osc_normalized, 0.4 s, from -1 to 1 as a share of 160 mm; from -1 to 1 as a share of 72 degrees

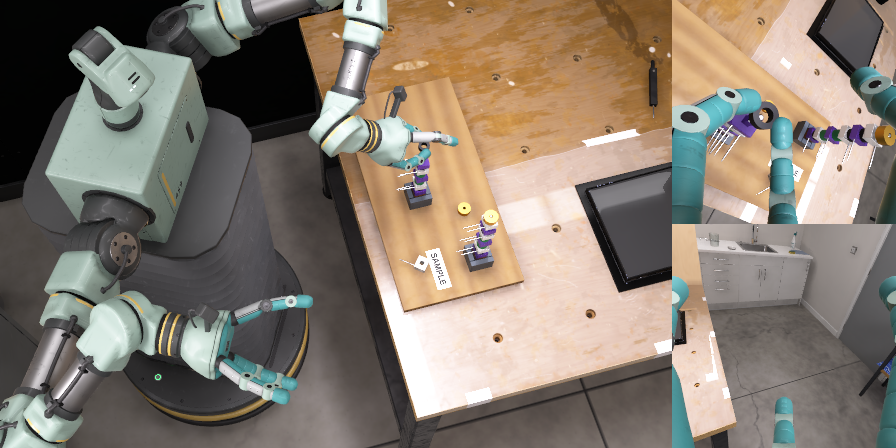R 419 -372 563, 100 3 -7, 0 -94 -35, 142, tips 0 -82 147, 71 41 147, -71 41 147. L 526 171 253, 66 37 -66, 71 0 71, 50, tips 0 62 147, 24 -15 148, -6 -6 146. Camera 583 -677 1749, -12 40 -91, 97 23 -2

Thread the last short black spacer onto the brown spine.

[0.001, 0.001, 0.000, 0.000, 0.000, 0.000, -1.00, 0.000, 0.000, 0.000, 0.000, 0.000, 0.000, 0.000, 0.000, 0.000, -0.003, 0.002, -0.069, 0.000, 0.000, 0.000, 0.51, 0.000, 0.000, 0.000, 0.000, 0.000, 0.000, 0.000, 0.000, 0.000]
